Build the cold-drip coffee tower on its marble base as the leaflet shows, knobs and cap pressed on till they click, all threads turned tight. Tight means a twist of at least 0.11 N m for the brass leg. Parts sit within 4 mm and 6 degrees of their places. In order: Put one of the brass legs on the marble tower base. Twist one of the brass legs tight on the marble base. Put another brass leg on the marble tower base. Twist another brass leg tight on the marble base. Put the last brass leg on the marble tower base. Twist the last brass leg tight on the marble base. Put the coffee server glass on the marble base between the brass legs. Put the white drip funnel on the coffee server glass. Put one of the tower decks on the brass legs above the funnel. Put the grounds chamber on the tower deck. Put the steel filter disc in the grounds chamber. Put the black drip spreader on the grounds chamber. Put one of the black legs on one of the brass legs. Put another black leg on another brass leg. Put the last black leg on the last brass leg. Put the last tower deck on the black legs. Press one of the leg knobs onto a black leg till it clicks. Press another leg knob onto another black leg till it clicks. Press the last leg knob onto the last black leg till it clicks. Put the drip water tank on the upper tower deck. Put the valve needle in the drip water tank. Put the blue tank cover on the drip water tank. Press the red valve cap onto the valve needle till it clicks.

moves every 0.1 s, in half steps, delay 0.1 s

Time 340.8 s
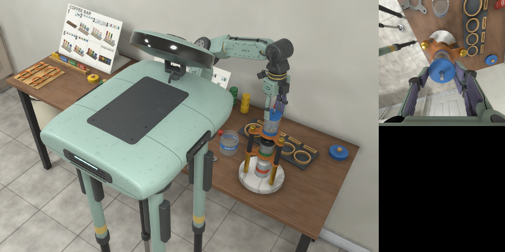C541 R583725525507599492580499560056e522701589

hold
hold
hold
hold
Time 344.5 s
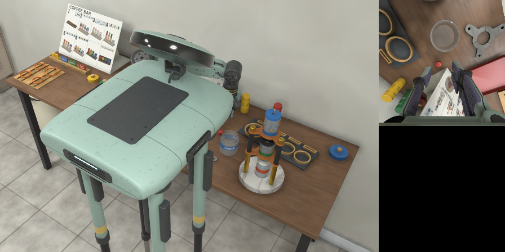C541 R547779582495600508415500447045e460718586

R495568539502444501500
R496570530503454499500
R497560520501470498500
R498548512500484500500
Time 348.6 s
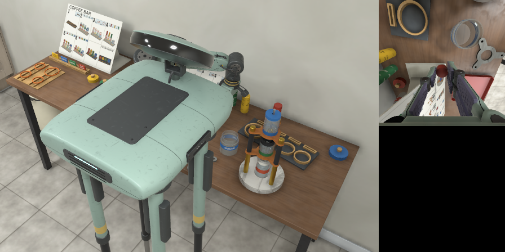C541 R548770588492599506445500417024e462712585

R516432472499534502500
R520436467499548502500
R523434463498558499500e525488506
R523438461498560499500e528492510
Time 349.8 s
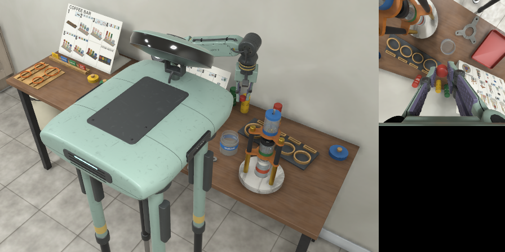C541 R562735562503600509404500526024e485708593

R525470456500562500500e542484501
R525470456499560502500e532470492
R523468455500560500500e543482498
R526468454498562499500e559498505
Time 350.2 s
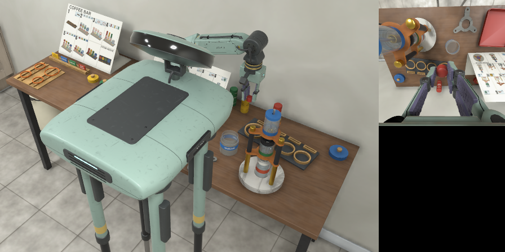C541 R567728553506600508425500567024e494704593

R526470454498560499500
R526470454500560500500
R527468452500560500500
R527466450500560500500
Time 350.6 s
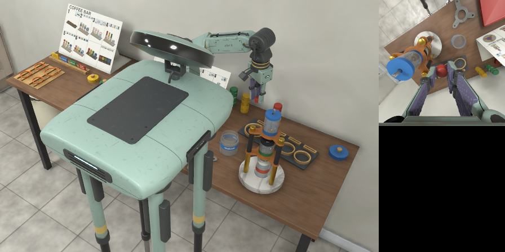C541 R572722544509600504457500590024e505705593

R529464446500560500500
R529464444500558500500e566482480
R529466444498554499500e555474474
R527474450498544499500e548480476
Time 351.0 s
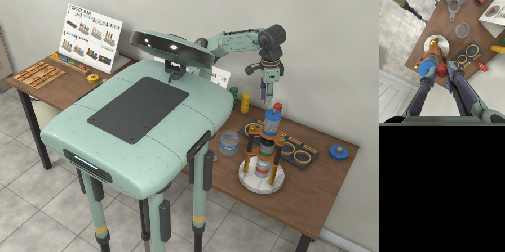C541 R578714532509600500500500600024e521703590

R522486459501532498500
R515500475501520498500
R506508487498512499500
R501510496
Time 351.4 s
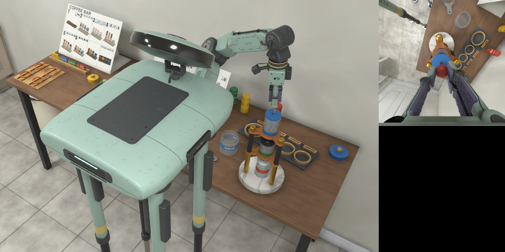C541 R583712524509600498523500597024e531701586

R500508500
R500504500
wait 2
R502502501
R504504501
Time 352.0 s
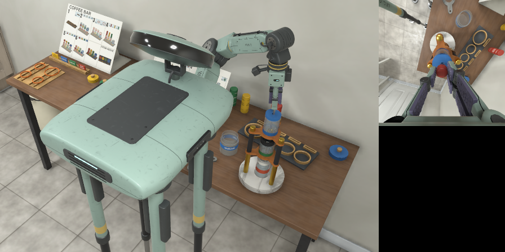C541 R583713524509600497523501597024e531701587

R502508501
R500510500
R500510500
R500508500
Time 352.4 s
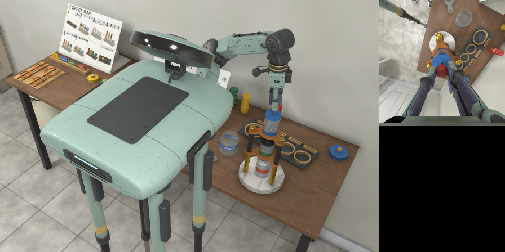C541 R583715524509600497523501597024e531702587

R500508500
R500510500
R500510500
R500508500
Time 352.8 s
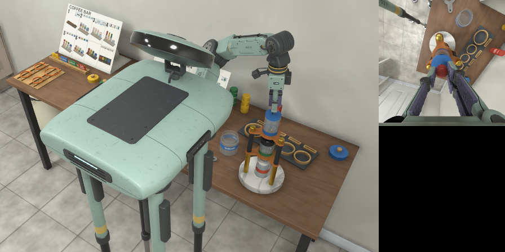C541 R583717524509600497523501597024e531703588

R500508500
R500510500
R500510500
hold
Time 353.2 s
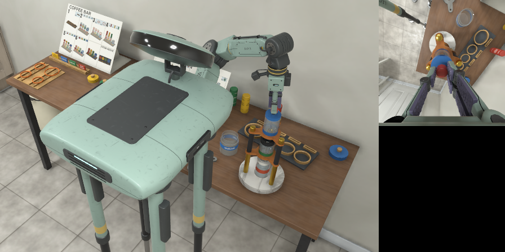C541 R583718524510599497523501597024e531704588

R502506501
R502502501
R500500500
hold
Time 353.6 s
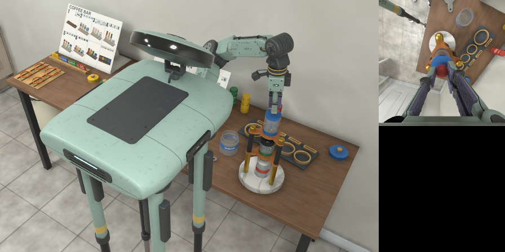C541 R583718525509600497523501597024e531704588

hold
hold
R500500500500500500512
hold
hold
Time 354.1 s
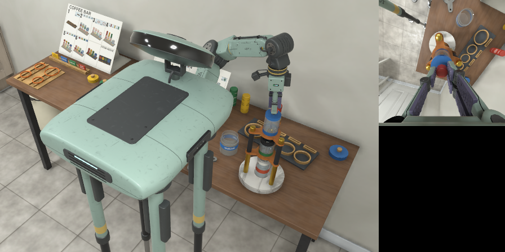C541 R583718524510599497523501597025e531704588

hold
hold
R500490500
R500478500502500501500
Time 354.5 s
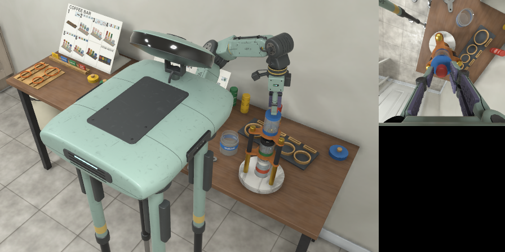C541 R583718524510600497523501597036e531704588

R499466497
R498462493500500500524
R495472477
R491484457e506470477
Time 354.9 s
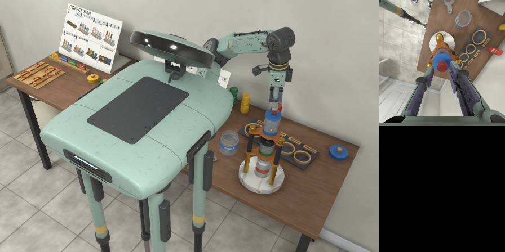C541 R583712524509600498523500597037e532700586

R486498434e510466472
R483508418
R482516414
R483520418e546492469
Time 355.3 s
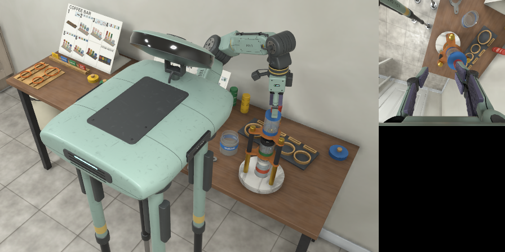C541 R580711511509600498523500597060e534693580

R485520432e551502475
R489516446e546504477
R493510464e535506484
R495506477e529510489
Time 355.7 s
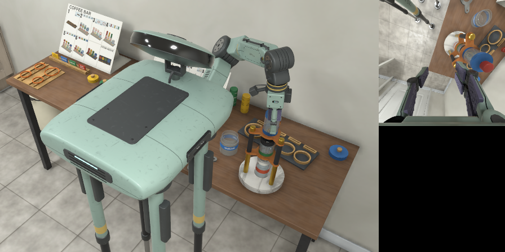C541 R577715495509600498523500597060e545692573

R497502491e516508495
R499500497
hold
hold
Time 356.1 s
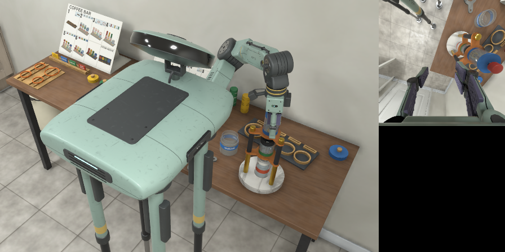C541 R576715493509600498523500597060e547693572

hold
hold
hold
hold
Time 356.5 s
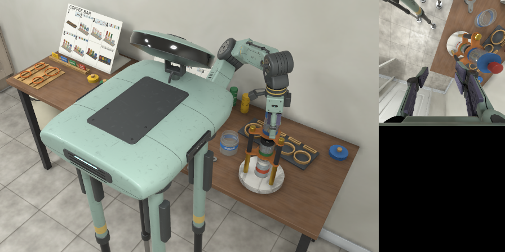C541 R576715493509600498523500597060e547693572

hold
hold
hold
hold
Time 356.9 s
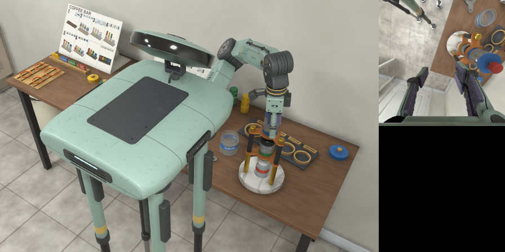C541 R576715493509600498523500597060e547693572

done
